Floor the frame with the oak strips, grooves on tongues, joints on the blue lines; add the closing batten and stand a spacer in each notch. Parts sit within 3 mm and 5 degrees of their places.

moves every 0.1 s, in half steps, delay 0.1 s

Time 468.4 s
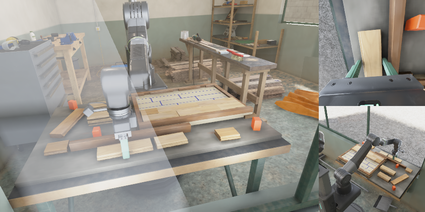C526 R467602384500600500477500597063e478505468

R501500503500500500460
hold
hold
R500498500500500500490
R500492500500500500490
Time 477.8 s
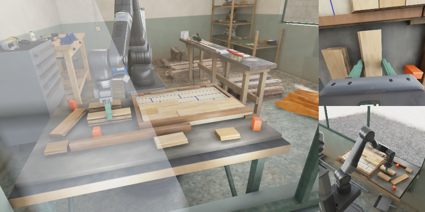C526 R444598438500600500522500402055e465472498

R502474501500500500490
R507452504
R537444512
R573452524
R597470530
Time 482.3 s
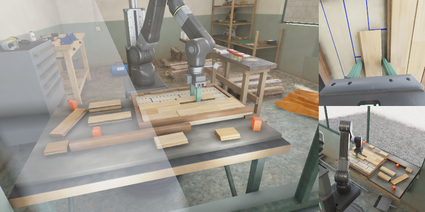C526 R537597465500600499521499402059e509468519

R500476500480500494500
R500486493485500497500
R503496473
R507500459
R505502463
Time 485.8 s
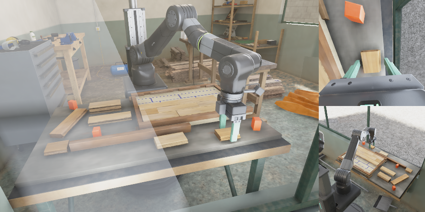C526 R554601399500600500516500401072e522509480

R499504502500500500460
R497500501500500500460
hold
R497498501500500500460
R499498502500500500490
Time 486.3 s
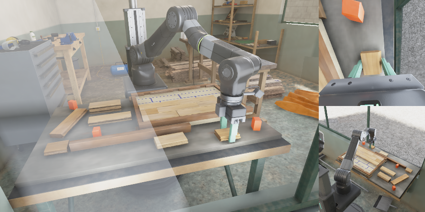C526 R554603399500600500516500401055e522510480

R498494503500500500490
R498470506500498500490
R501442513500492500500
R505424537500472500500
R510426561500448500500
R511450574500430500500
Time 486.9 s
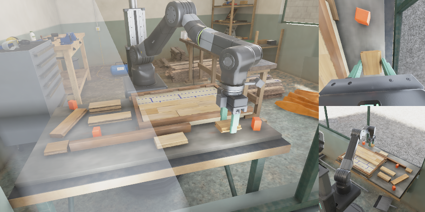C526 R555593402500600500525500403055e521504483

R511480574500420500500
R510498569500416500500
R510498564500416500500
R509498559502418501500
R509498556502418501500
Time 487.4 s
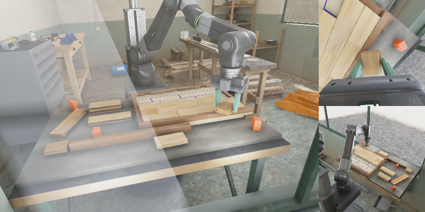C526 R558587421500600499582500443055e521489496

R507498555500416500500
R509496556501416498500
R507498555500416500500
R507500555502416501500
R507498555500416500500
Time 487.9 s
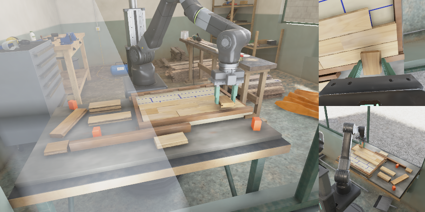C526 R561587435500600500599500517055e521482505

R507498555500418500500
R509496556500418500500
R509498559502416501500
R508498560500416500500
R509498563500416500500
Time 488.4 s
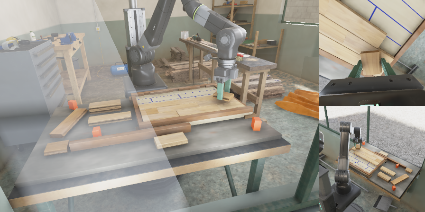C526 R564587450500600500559500581055e520476514

R510500569500418500500
R511504574502420501500
R512510570500432500500
R509514559501450498500
R503510535501472498500
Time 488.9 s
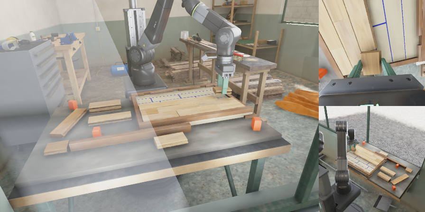C526 R567588467500600500491500600055e521472523

hold
R497498501500500500500
hold
R497502501
R497512501
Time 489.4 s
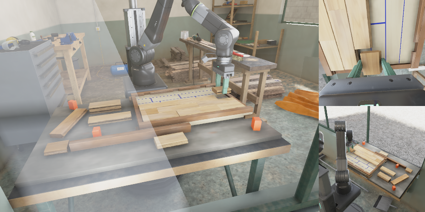C526 R568590472500600500479500598055e521471525

R496524499
R496528499
R493524500
R494518501
R496512502500500500510
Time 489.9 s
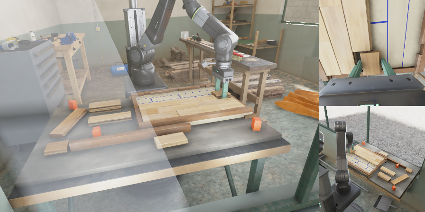C526 R567596471500600500479500598055e523473523

R497506501500500500505
hold
hold
R499496502498500499500
R499486502489500498500
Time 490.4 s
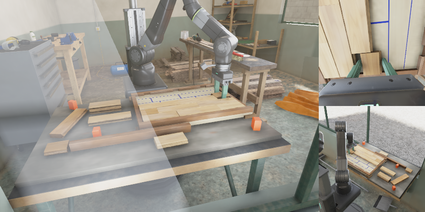C526 R567597471500600500479500598060e524474522

R499476502481500497500
R498476499480500494500
R500484493486500496500
R503494473
R507500459497500501500
